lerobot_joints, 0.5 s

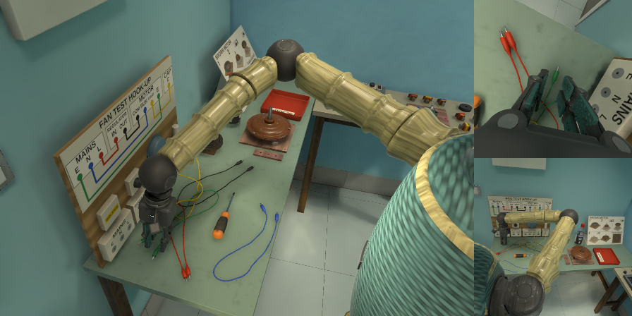R joints 98 23 73 105 -90 -68 -25, 686 83 55, 8 10 -99, 95 28 10, 28. Torso joints 527. Camera 234 492 835, 36 -67 -65, -87 -49 2
{"j1.pos": 98.5, "j2.pos": 22.8, "j3.pos": 72.5, "j4.pos": 105.5, "j5.pos": -89.8, "j6.pos": -68.1, "j7.pos": -24.7, "grip.pos": 25, "t1.pos": 526.6}

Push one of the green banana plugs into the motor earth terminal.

{"j1.pos": 95.2, "j2.pos": 22.0, "j3.pos": 72.2, "j4.pos": 100.1, "j5.pos": -85.9, "j6.pos": -70.3, "j7.pos": -33.7, "grip.pos": 25, "t1.pos": 531.8}
